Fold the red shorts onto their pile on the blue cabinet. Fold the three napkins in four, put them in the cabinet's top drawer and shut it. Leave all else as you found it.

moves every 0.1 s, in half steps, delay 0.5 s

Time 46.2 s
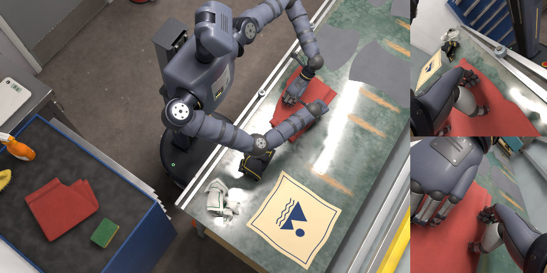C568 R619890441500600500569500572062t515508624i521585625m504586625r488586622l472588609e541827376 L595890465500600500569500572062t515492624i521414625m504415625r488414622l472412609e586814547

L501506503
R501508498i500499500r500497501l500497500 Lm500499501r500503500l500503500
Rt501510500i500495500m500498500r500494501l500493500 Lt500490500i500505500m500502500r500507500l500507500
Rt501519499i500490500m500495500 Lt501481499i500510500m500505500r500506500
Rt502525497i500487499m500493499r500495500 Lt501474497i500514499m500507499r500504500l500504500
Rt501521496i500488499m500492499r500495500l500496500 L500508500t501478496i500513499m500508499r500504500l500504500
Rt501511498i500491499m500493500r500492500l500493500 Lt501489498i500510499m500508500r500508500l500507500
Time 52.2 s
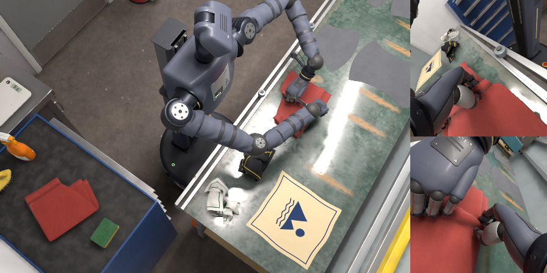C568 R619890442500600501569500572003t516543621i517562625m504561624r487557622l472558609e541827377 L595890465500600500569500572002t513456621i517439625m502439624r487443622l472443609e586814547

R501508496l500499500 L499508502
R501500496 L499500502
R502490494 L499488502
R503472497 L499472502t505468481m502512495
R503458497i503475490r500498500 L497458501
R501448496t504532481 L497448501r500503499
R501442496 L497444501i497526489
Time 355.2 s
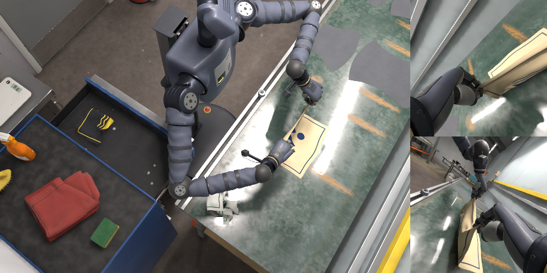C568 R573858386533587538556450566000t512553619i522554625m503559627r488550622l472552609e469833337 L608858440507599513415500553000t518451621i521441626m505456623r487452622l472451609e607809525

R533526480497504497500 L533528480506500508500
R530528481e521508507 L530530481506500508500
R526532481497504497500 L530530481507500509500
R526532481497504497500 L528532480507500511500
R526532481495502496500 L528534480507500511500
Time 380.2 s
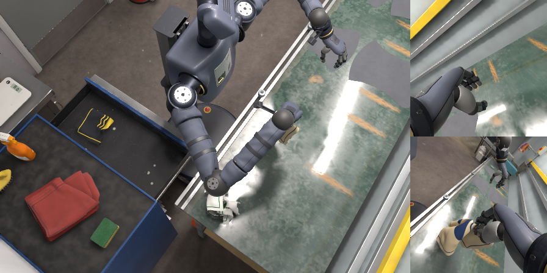C568 R568817400499600500555501584000t517546622i521560625m504559625r488554622l473556609e502803333 L628831473503599488413508548041t514481624i521425625m504425625r487425622l472423609e581793569

R501496503501496498500 L503500497497502501500
R505494504503492499500 L506500494494506504500
R511490506503486499500 L510498491490510509500
R514488509503480499500 L513498488487512512500t501500500m500501500r500501500l500501500
R515484512503478499500 L516498484484514516500
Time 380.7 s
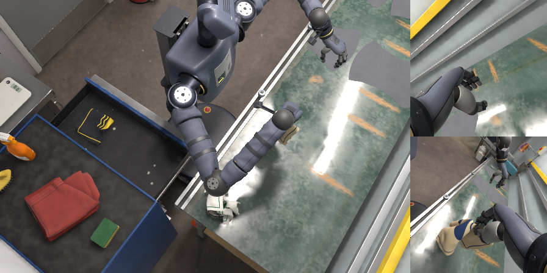C568 R568817400499600500555501584000t517546622i521560625m504559625r488554622l473556609e502803333 L628831473503599488413508548041t514481624i521425625m504425625r487425622l472423609e581793569

R515484512504476499500 L517498481482514515500t501499500
R516484510504474499500 L516496480482514515500t500499500i500501500
R516484510504474499500 L514496479481516517500i499500500r500501500
R518484510503474499500 L514498477481516517500t500495500i500502500m500502500
R518484510503474499500 L514498477482516515500t500499500m500501500l500501500
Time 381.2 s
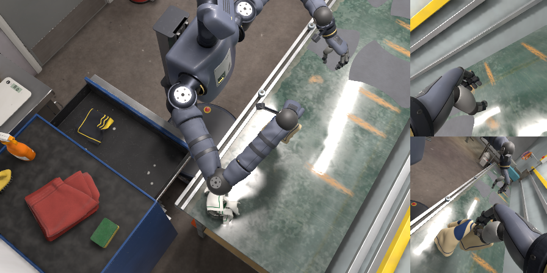C568 R570815401501600501546499589000t517546622i521560625m504559625r488554622l473556609e506803334 L629831471496598482416507553041t515481624i521425625m504425625r487425622l472423609e581793568

R517484512504474499500 L514496477482516515500t500495500i500503500m500502500
R517486512504474499500 L514496477481514517500t499500500i500499500r500501500
R519486511504474499500 L513498475483514517500t500501500i500501500l500501500e523508476
R519486511504474499500 L513498475483514517500t500501500r500501500l500502500
R518486510503474499500 L511496474485514518500t500501500
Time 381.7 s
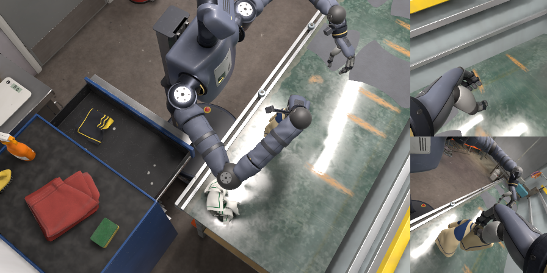C568 R574811404500600505524495597000t517546622i521560625m504559625r488554622l473556609e515803339 L633830465477592467423504564039t515480624i521426625m504426625r487426622l473424609e585795566

R517486512502472501500 L511498474486514521500i500499500r500501500
R519486513504472501500 L510496472488514521500t500499500i500501500m500501500
R519488513504472501500e533480533 L511498470488514521500t500499500i500499500r500502500l500501500
R519488513504472501500e528468529 L509498467488514521500t500494499i500503500m500502500
R519488513504472501500e526460528 L508496467488514523500t500499500i500502500l500502500
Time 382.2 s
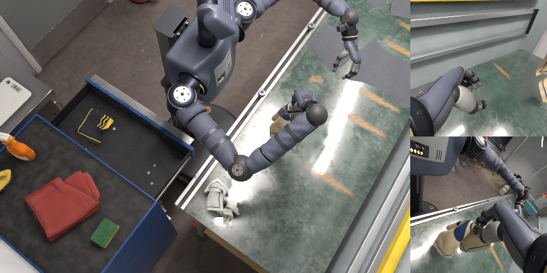C568 R579807407499600509499491600000t517546622i521560625m504559625r488554622l473556609e524801346 L636829458459581458433504574035t515478624i521428625m504428625r487427622l473425609e591798559

R519488513504472501500 L507496468488514521500t500494499i500503500m500502500l500501500
R519488513504474501500 L507496468488514521500t500501500m500501500r500501500l500501500
R517490512504476501500e524458534 L507498468489514519500
R516492510502478501500e514450526 L506498470491512518500
R513492507502482501500e515464529 L502496477493508514500
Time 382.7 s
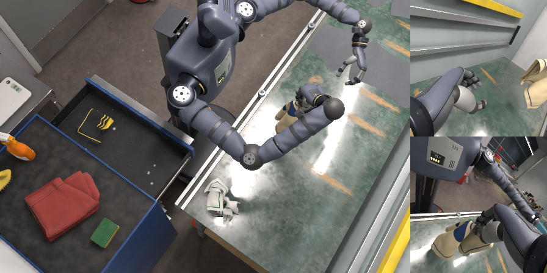C568 R584804411496599512473487595000t517546622i521560625m504559625r488554622l473556609e534795355 L638827450438565456443501582033t515477624i521428625m504429625r487429622l473427609e599803547

R508494507502488501500e511480523 L500498483495506509500
R503498503500494500500e503490510
L501498498499500502500
hold
hold
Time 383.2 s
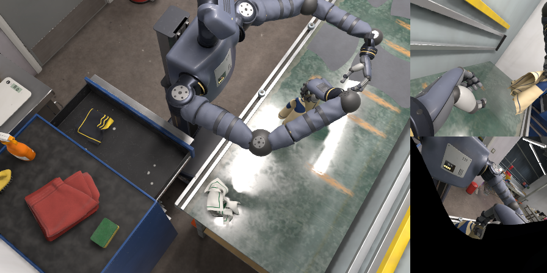C568 R589801414491599514451484586000t517546622i521560625m504559625r488554622l473556609e540785364 L640826442422547459454500589029t515475624i521431625m504431625r487430622l473428609e605808532

hold
hold
hold
hold
hold
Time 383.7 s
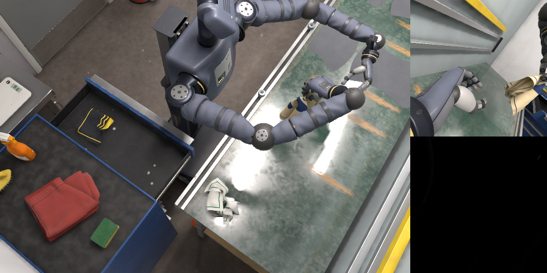C568 R590800415490599514446483583000t517546622i521560625m504559625r488554622l473556609e542782367 L640825440418542460456500590029t515475624i521431625m504431625r487430622l473428609e606809529

hold
hold
hold
hold
hold
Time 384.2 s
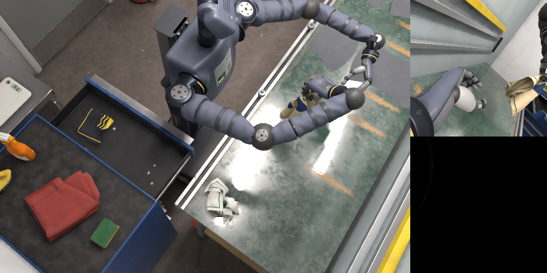C568 R590800415490599514447483583000t517546622i521560625m504559625r488554622l473556609e542782367 L640825440418542460456500590029t515475624i521431625m504431625r487430622l473428609e606809529

hold
hold
hold
hold
L495502496499500504500t500501500i500499500m500499500r500499500
